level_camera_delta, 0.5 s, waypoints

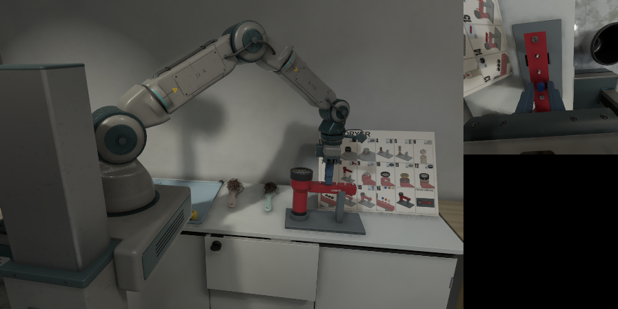R 304 399 971, 0 100 1, -20 1 -98, 22. Base. Camera 557, -1 31 95, 100 2 0

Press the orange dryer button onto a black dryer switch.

R492469501500500500499 B500500500
